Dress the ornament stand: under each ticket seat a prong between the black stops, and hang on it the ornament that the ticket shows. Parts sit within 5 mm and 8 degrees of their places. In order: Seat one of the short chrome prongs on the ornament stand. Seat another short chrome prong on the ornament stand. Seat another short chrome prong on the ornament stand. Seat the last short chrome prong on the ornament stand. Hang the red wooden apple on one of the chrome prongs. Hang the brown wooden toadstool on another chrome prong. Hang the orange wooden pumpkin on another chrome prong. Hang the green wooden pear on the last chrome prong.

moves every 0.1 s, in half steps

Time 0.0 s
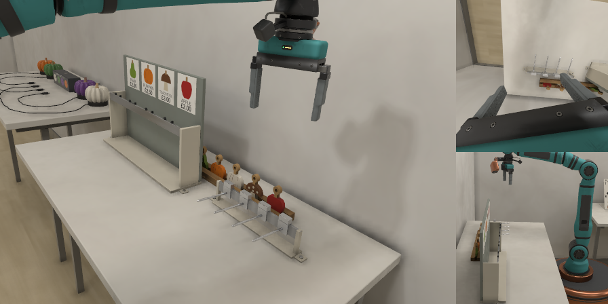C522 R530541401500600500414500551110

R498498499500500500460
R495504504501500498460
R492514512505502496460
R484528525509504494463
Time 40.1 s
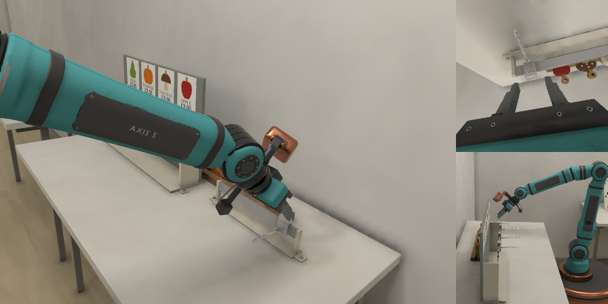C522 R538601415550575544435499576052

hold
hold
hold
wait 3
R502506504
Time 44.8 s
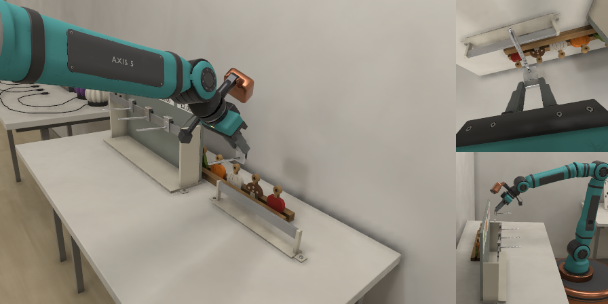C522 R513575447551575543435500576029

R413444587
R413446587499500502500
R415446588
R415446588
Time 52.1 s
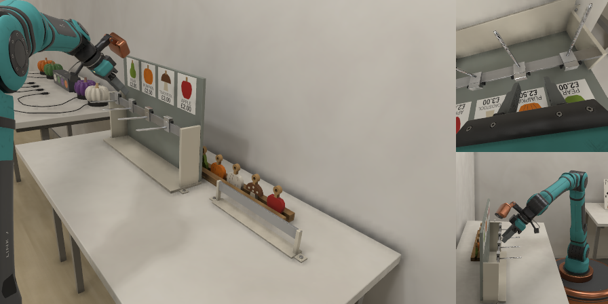C522 R417568540550575543435500576048

R592492405501500498500
R593494403
R592494405
R593494403
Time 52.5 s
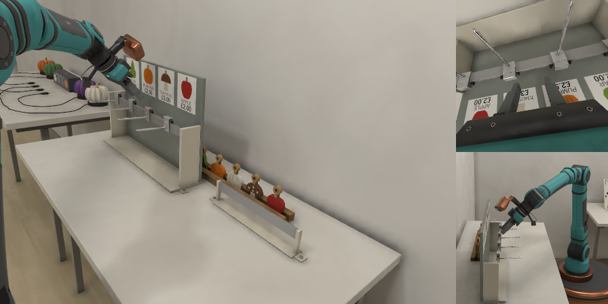C522 R434567523550575543435500576048

R592492405
R592492405501500498500
R592492405
R593492403
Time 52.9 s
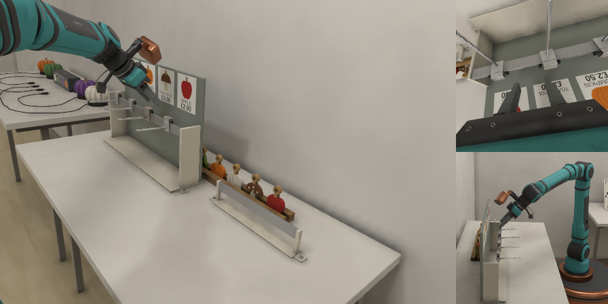C522 R451567506551574544435500576048

R595494404
R595496404
R596502410501502498500
R600506412
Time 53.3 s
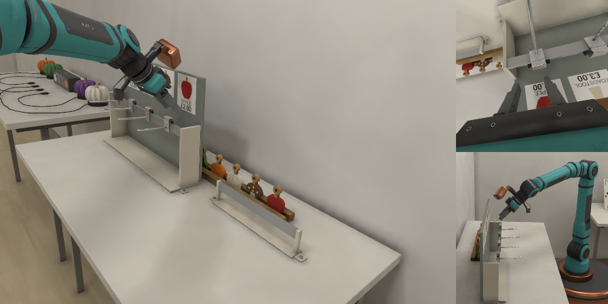C522 R468566489551574544435500576048

R601512418
R603518421501500498500
R606526428
R608532432
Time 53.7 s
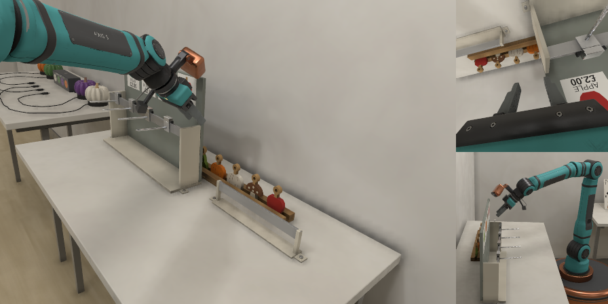C522 R487570475551573545435499576048

R608538439
R610544445499500497500
R610550452
R609554456
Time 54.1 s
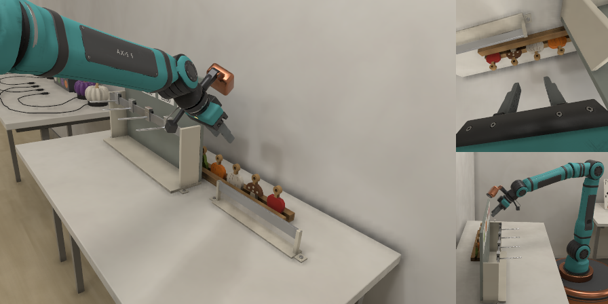C522 R507578465552573545435500576048

R609558461501502498500
R610560462
R607560464
R601558465501500498500
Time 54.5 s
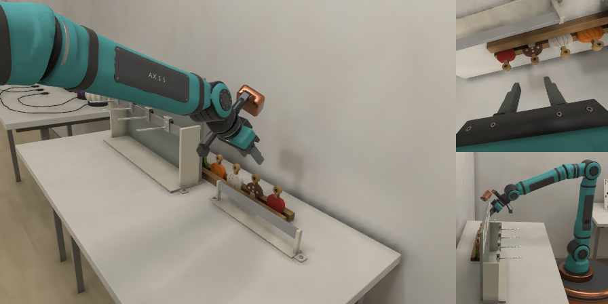C522 R527589458552573545435500576048

R589550469
R574540474
R555528481
R535518487
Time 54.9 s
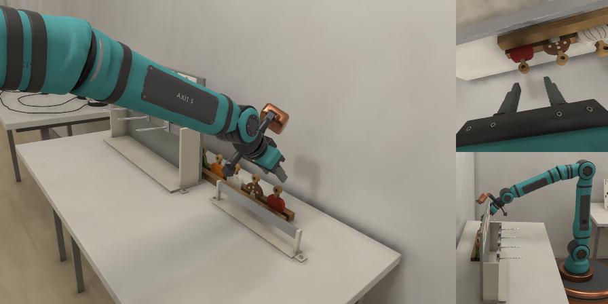C522 R542598453552572545435499576048

R519508493
R508500495501502498500
R501498498
hold
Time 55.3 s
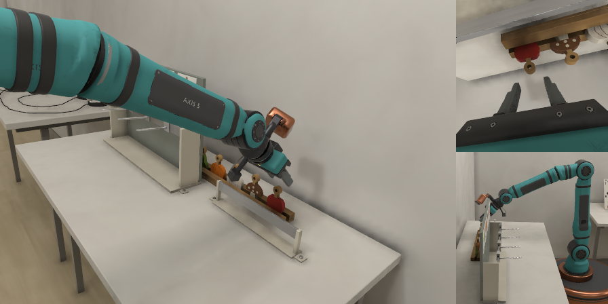C522 R545599452553572545435500576048

hold
hold
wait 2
R498508499
R498520499
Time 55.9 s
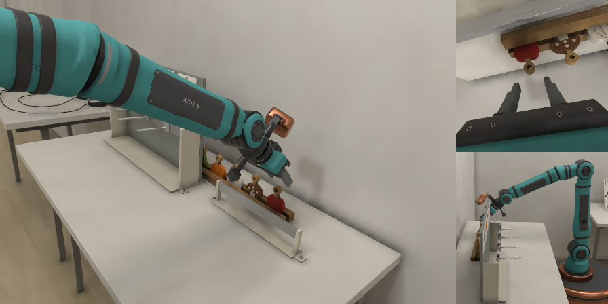C522 R544600452553572545435500576048

R497536501
R496544500
R496540500
R497528501
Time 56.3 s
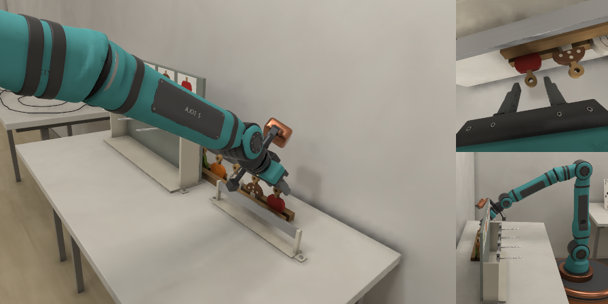C522 R544607452553572545435500576048

R498514499
hold
hold
hold
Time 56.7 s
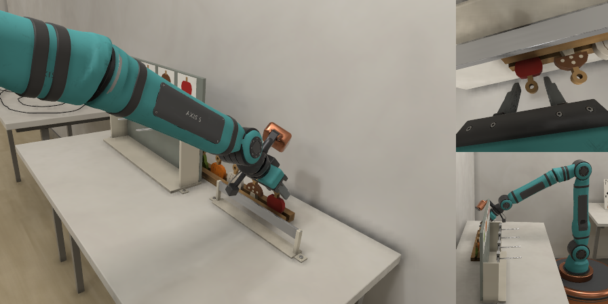C522 R544609452553572545435500576048

R498498499500500500460
R498498499500500500460
R498498499500500500464
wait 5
R497498501
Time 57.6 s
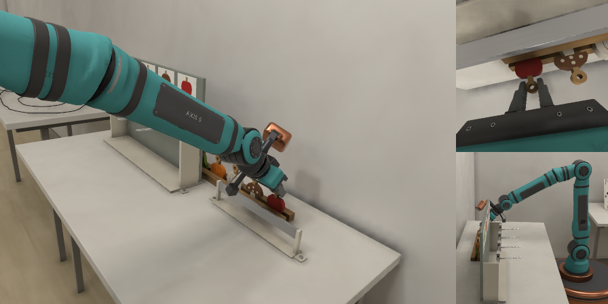C522 R544609452553572545435500576022

hold
hold
hold
R498496499
R498484499
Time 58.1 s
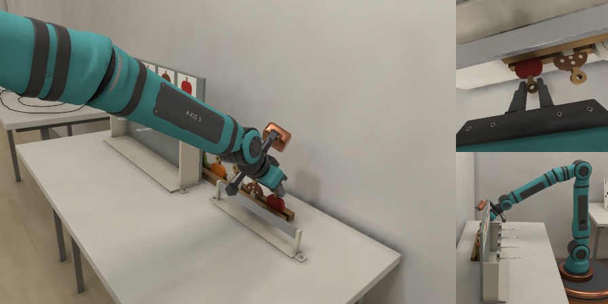C522 R544609453553572545435500576022

R498468499
R497448498
R493430496
R480414494
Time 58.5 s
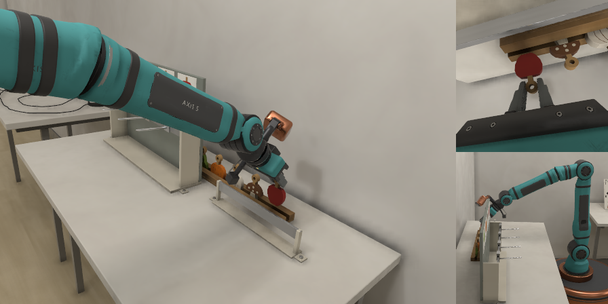C522 R543600452553572545435500576022

R459408493
R426422493
R398446499499500502500
R380472501
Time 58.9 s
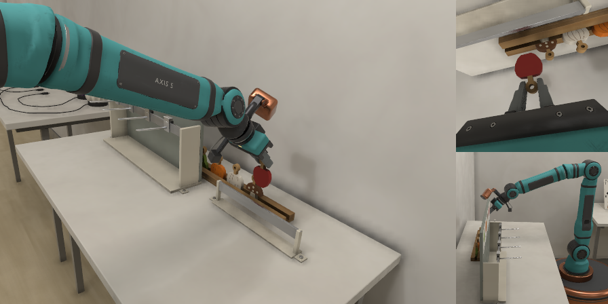C522 R530587452553572545436500577022

R375486505
R372494506499498502500
R372496506498498503500
R372498506
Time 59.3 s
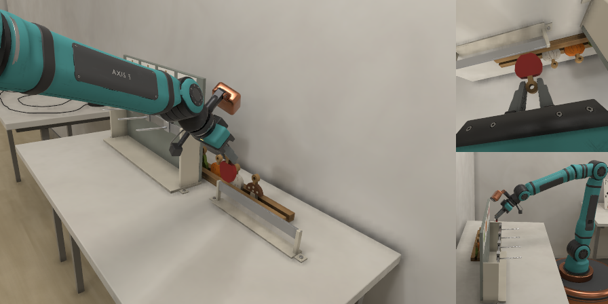C522 R507586453552573544435500576022

R371498507498500503500
R371498507
R372496506
R372496506
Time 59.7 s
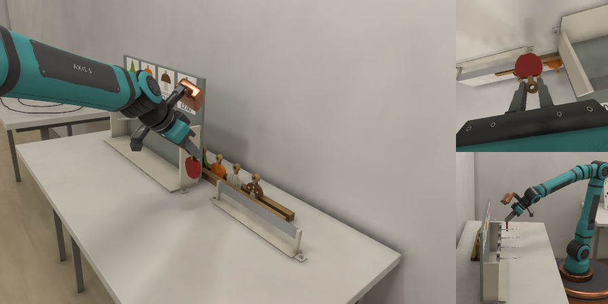C522 R484586454552573543436500577022

R371498507498498503500
R373498513
R374498521
R376496530498500503500
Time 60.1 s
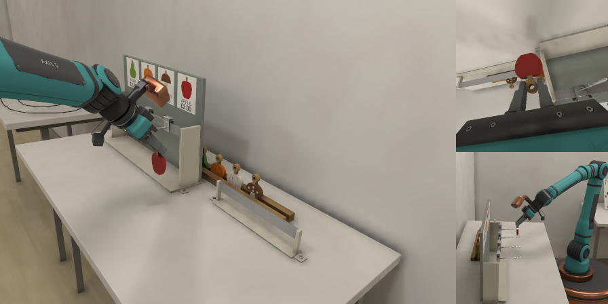C522 R461586457551574543435501576022

R381498540
R393498552500500504500
R407498559
R430496560498500503500
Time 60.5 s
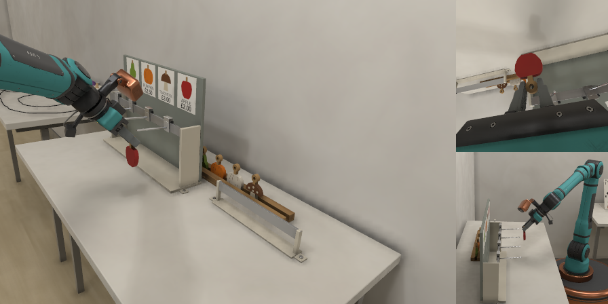C522 R442585466550575543435500576021

R453498555
R473498542
R485498526
R495498511
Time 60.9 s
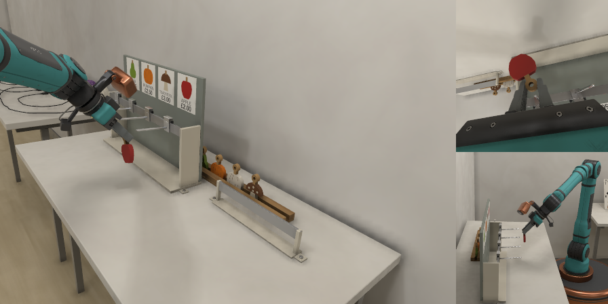C522 R437585474550576542436500576021

hold
hold
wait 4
R504486500
R512478503
